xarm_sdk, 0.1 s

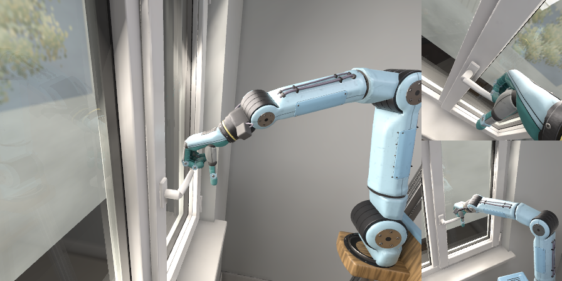R 742 125 1533, 20 6 -98, 98 7 21, 30, tips 15 -12 123, 19 32 83, 6 33 83, -8 30 78, -19 32 72. Camera 602 662 1822, 16 -93 -33, -98 -19 5
arm.set_servo_cartesian([741.6, 125.4, 1532.9, 168.0, -2.4, 94.4])
arm.set_gripper_position(263)
arm.move_thumb(15.2, -12.2, 123.0)
arm.move_index(19.3, 31.6, 82.7)
arm.move_middle(5.6, 33.3, 82.5)
arm.move_ring(-8.4, 30.0, 77.7)
arm.move_little(-18.6, 32.3, 72.1)

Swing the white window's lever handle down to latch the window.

arm.set_servo_cartesian([742.5, 125.3, 1527.1, 168.0, -2.4, 94.4])
arm.set_gripper_position(260)
arm.move_thumb(14.9, -12.0, 123.1)
arm.move_index(19.3, 31.7, 82.7)
arm.move_middle(5.5, 33.8, 81.9)
arm.move_ring(-8.7, 29.8, 78.4)
arm.move_little(-17.0, 32.5, 72.6)
